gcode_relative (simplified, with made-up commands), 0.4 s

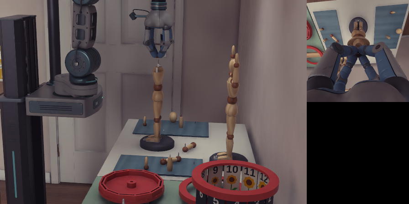R 452 -185 368, 0 0 -100, 76 65 0, 11, tips 0 -13 157, 15 0 157, 0 16 157, -15 0 157. Base. Camera 619 -1902 631, -10 96 -25, 99 11 1

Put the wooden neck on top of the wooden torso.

G91 G1 X0.2 Y0.6 Z-0.5 A0.0 B0.0 C0.0 S0.0
